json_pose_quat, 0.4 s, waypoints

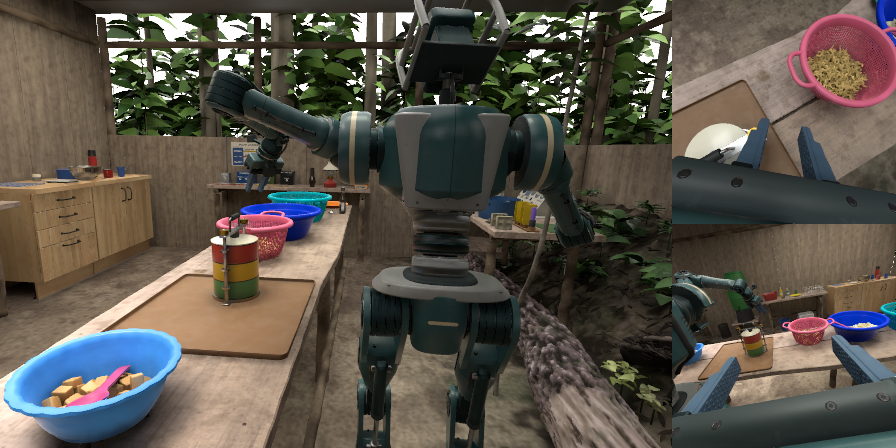R 411 -180 436, 2 100 -7, 100 -1 8, 110. L 268 550 324, 34 45 -82, 76 -65 -4, 36. Base. Camera -921 152 459, 97 11 -20, 11 -99 2
{"right": {"position": [0.411, -0.180, 0.436], "rotation": [0.458, -0.500, -0.534, -0.505], "gripper": 0.110}, "left": {"position": [0.268, 0.550, 0.324], "rotation": [0.144, -0.870, -0.395, -0.260], "gripper": 0.036}, "base": [0.000, 0.000, 0.000]}

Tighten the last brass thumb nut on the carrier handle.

{"left": {"position": [0.269, 0.549, 0.324], "rotation": [0.147, -0.845, -0.439, -0.266]}}
